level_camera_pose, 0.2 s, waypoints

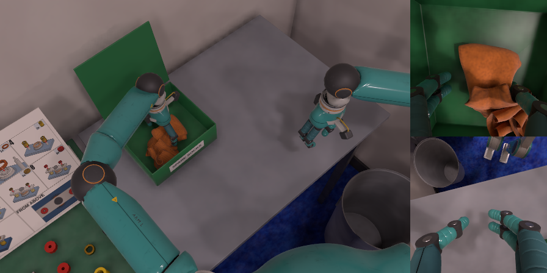R 243 891 497, -2 100 0, -88 -2 -47, 30, tips 0 -24 146, 12 23 147, -12 23 147. L -193 1012 598, -2 100 2, 67 3 -74, 90, tips 0 54 146, 12 -53 147, -12 -53 147. Base. Camera 1042, -5 87 49, 100 6 0
R561723374498600500412498453030t500500500i500500500m500500500 L452753399498600502567503426090t500500500i500500500m500500500 B500500500

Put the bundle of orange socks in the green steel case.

Ri500501500 L452752399t500501499
